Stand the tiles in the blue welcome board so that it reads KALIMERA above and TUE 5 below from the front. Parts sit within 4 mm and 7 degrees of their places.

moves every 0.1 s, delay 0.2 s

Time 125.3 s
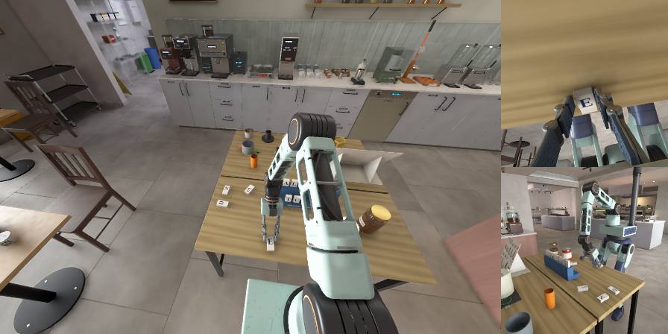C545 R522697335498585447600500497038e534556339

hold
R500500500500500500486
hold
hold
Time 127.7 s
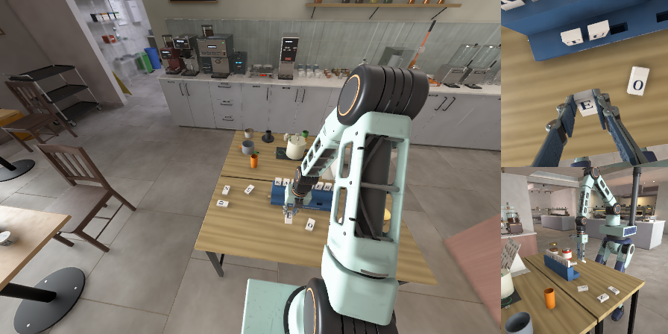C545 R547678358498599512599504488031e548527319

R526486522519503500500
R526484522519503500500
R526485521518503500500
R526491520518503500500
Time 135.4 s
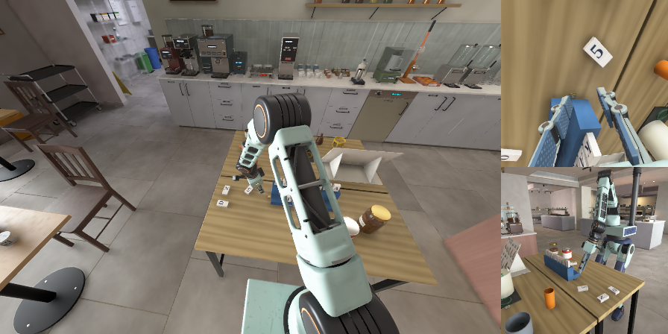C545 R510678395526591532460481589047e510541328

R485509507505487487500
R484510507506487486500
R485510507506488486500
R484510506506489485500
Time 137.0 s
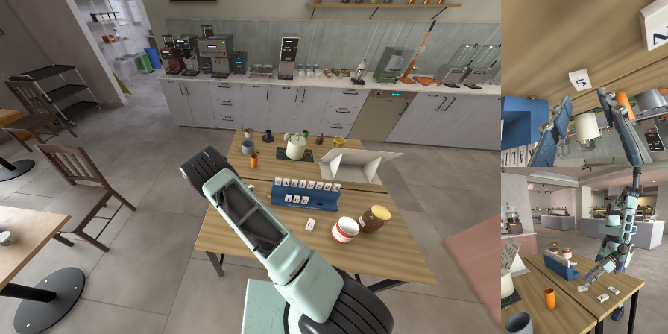C545 R493688402547562563420500560047e473568318

R500516500500499500494
R500510500
hold
R500500500500500500500
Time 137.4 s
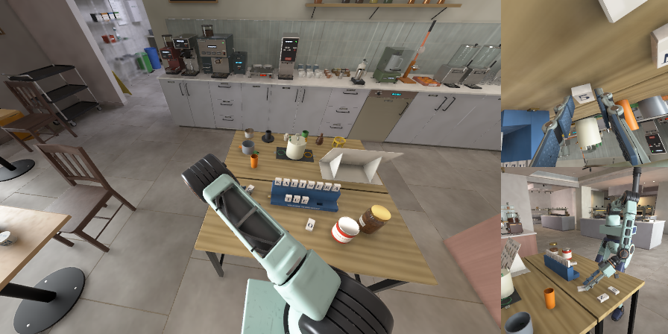C545 R493696402547562563420500559039e472575319

R500500500500500500486
hold
hold
hold
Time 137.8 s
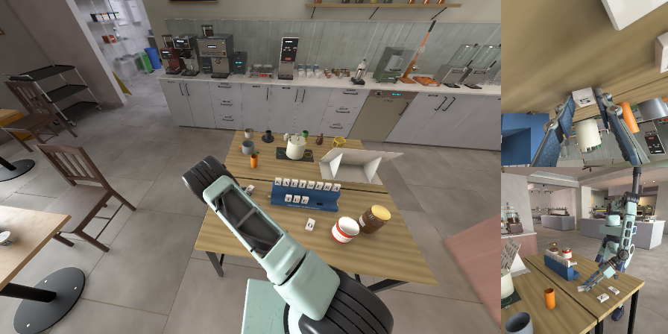C545 R493697402547562563419501559033e472576319

hold
hold
R500500500500500500490
hold
hold
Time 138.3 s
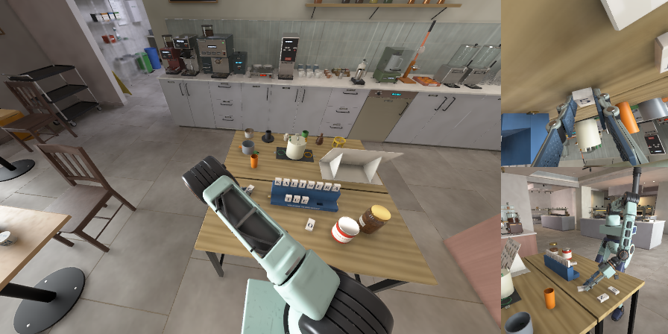C545 R493697402547562563419501559031e472576319

hold
hold
R500491500
R501481499500501500500
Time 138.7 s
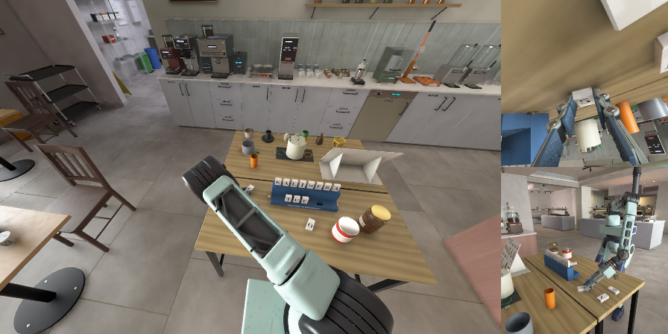C545 R493697402547562563419501559031e472576319

R509473497501505503500
R518471494502509506500
R526466493503512509500
R529462491503515510500
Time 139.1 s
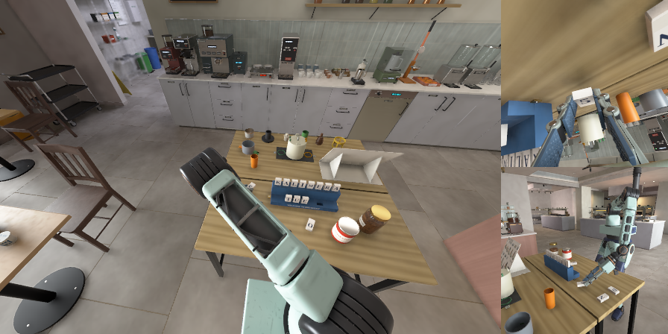C545 R496689401548563562422497563031e473569318

R530460490503516511500
R529460490504516511500
R529462491504516510500
R528463491504516510500
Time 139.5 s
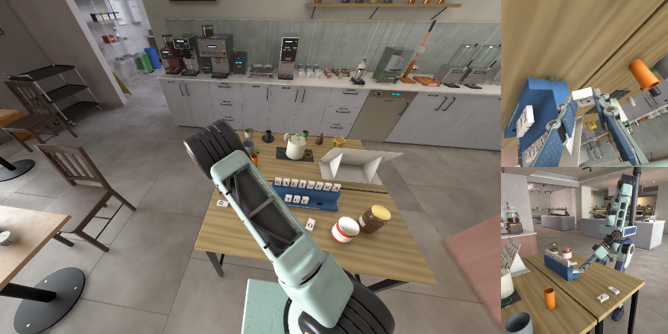C545 R508672397549568555439482577031e480550317

R528465491504516511500
R527469491503515511500
R527476491503515510500
R526483491504515510500
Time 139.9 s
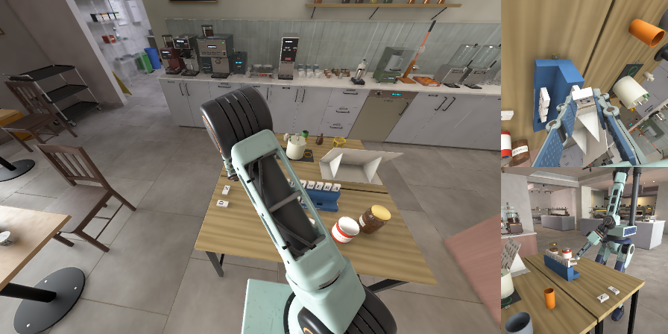C545 R520656393549573547463468587031e492533313

R525491491504516510500
R525497491503515511500
R525502492503515511500
R524504492504515510500
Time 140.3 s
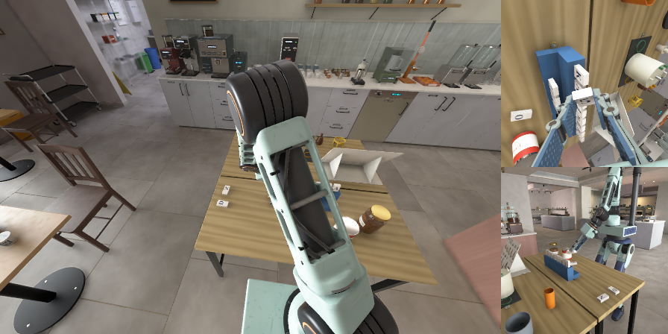C545 R532650388547579540490459591031e502524309

R523506492504515510500
R523507492504515511500
R523508493503515511500
R522508493503515511500
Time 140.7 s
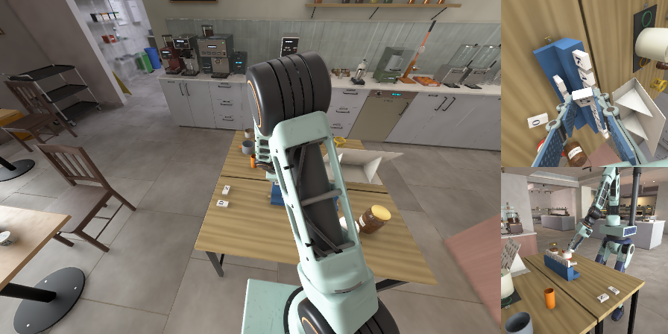C545 R542652385542584535517454587031e509522310

R521507494504515511500
R522507494504515511500
R522507494504515511500
R522507494504515511500
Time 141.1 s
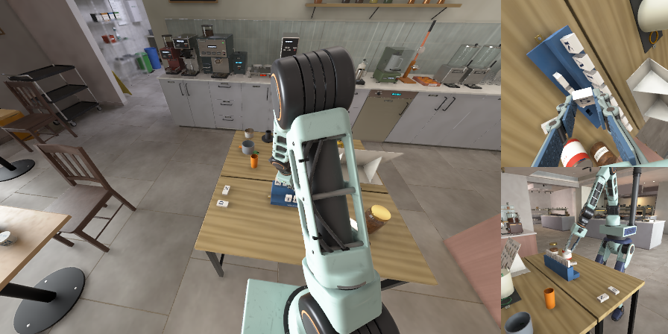C545 R552656382535588531544455578031e517521312

R520507494504515511500
R520507495504515511500
R521507496503515511500
R521507496503515511500
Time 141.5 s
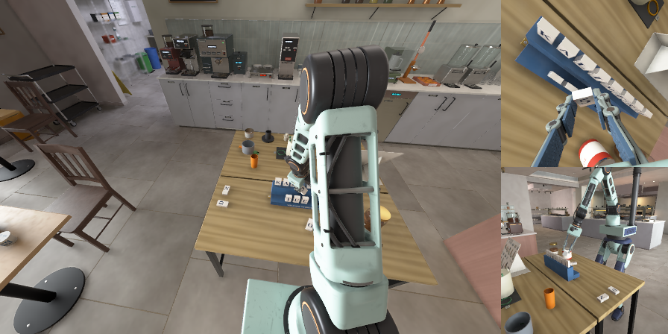C545 R561659379527592530568460562031e528520313

R521507497504515511500
R521507497504515511500
R521508498504515511500
R521509498504515512500
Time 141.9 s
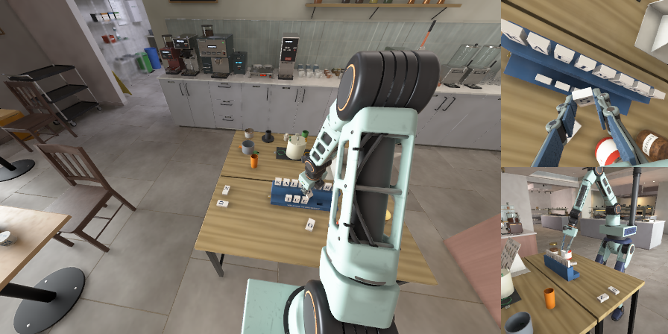C545 R571662377518594530586470542031e543521314

R520510498504514512500
R521511499504515511500
R521512500504515511500
R522513499504515511500
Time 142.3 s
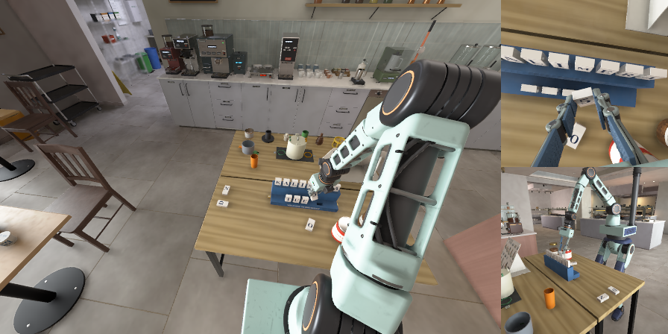C545 R580667376509594532597484520031e562524311

R523513499504515511500
R521513500504514511500
R518511501504512509500
R515508500503510507500
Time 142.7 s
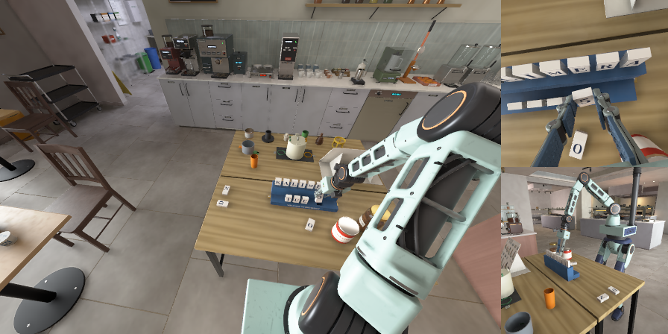C545 R590672376501593536600500496031e580531307

R510505500502507505500
R505503500501504503500
hold
R501500500
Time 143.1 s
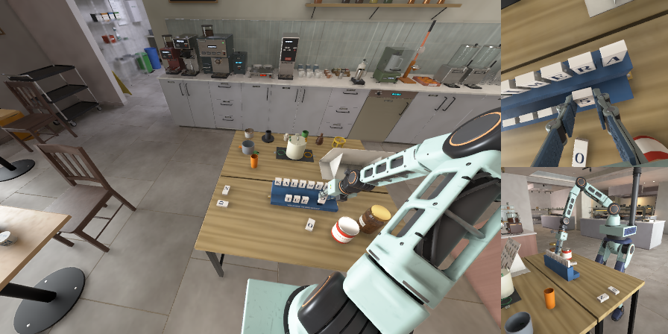C545 R595676376497591540598511483031e592537301

hold
hold
R499506500
R499511500501500499500
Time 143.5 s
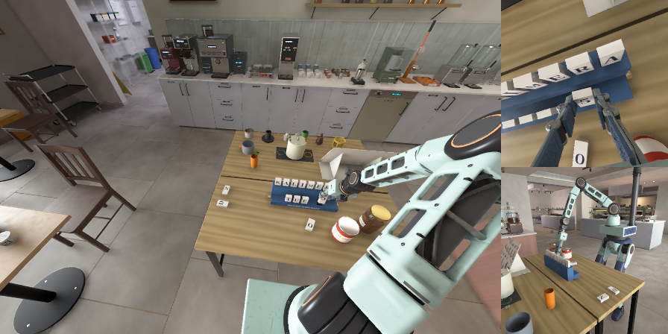C545 R596676376497591540598511482031e593538301

R500510500
R500505500
R500502501501500500500
R500502501502499499500
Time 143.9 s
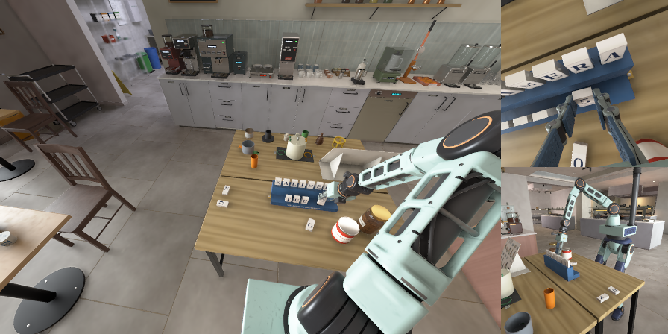C545 R596680376498591541598510482031e593540303

R500503498506499497500
R498503495510500496500
R497506494511500496500
R497508493511499496500
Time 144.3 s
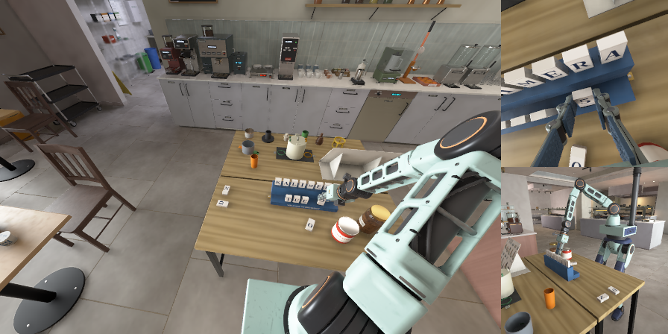C545 R596681376500588548598508484031e593540304

R497509494510499496500
R498509495507500497500
R499505497504500498500e499507507
hold
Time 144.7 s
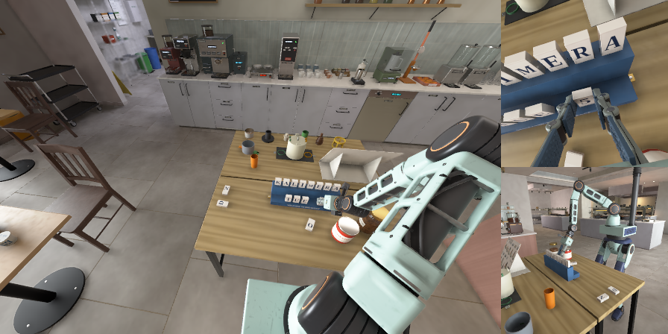C545 R594684373505579561599505486031e593543306

hold
hold
R500500499499500500510
R500500499499500500505
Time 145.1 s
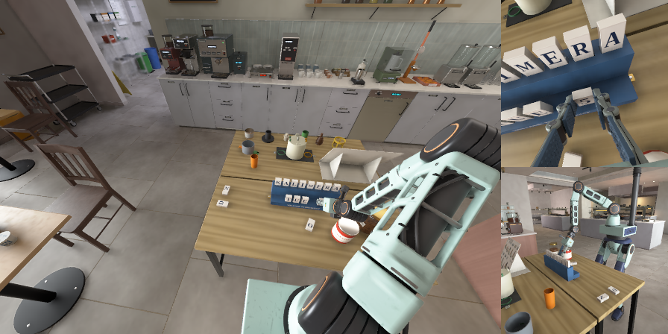C545 R594685373506578563599504486031e593545308

R500500500
hold
hold
hold
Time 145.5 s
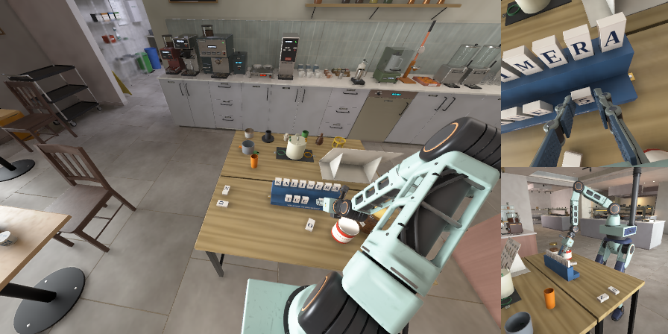C545 R594685372506578562599504486036e592545308

R500497499
R500492497
R500482495
R500472493
R500462491500500500520
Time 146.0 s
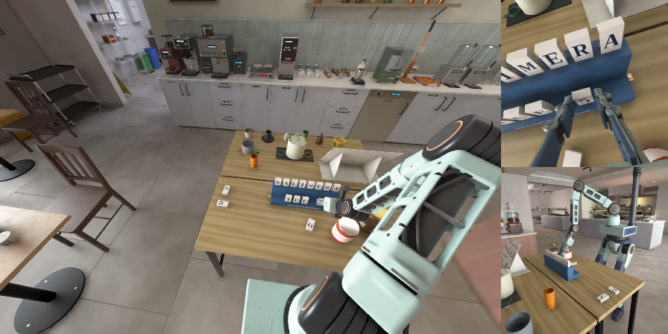C545 R594683371506578562599504486036e592544307

R500458489
R499459490
R499463491
R500471493
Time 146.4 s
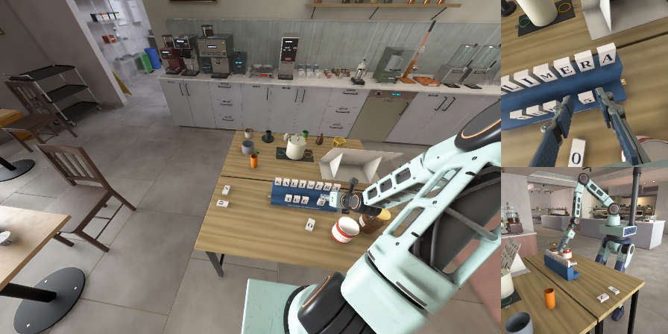C545 R594666367507578562599503485047e587530298

R500482495
R500491498
R500497500
hold
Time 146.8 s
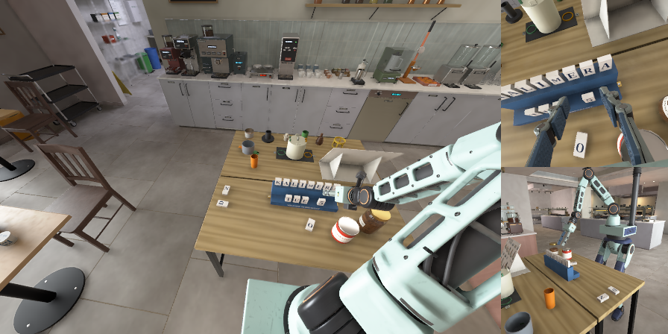C545 R594655365506578562599503485056e582520287

hold
hold
hold
hold
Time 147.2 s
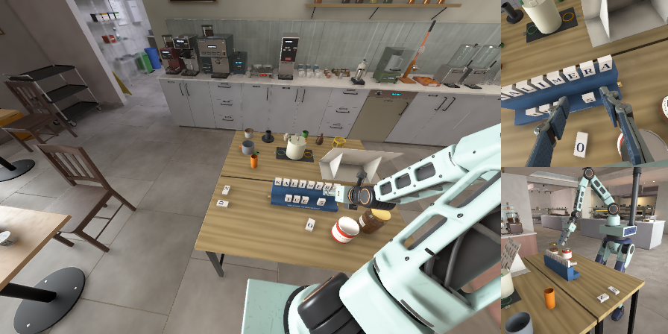C545 R594654365506578562599504485056e582519286

hold
hold
hold
hold
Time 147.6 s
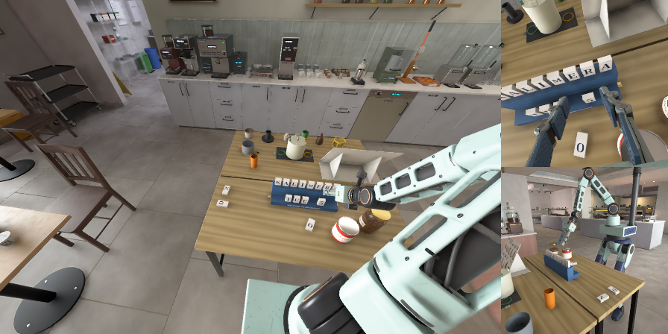C545 R594654365506578562599504485056e582519286

done
